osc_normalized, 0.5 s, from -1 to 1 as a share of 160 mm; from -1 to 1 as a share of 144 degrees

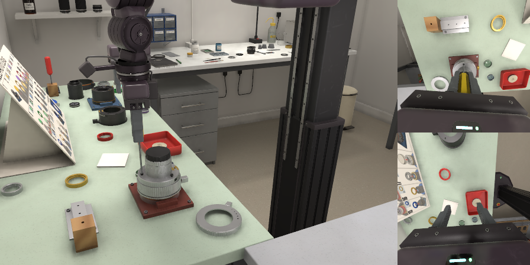R 386 -200 181, 1 0 -100, -100 1 -1, 62. L 449 100 169, 0 1 -100, -17 -99 -1, 20. Base. Camera 611 774 471, -38 -84 -40, -91 41 1

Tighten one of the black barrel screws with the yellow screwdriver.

[-0.001, 0.000, 0.001, 0.000, 0.000, 0.000, -0.13, -0.018, -0.015, -0.001, -0.001, -0.001, -0.446, 1.00, 0.000, 0.000, 0.000]
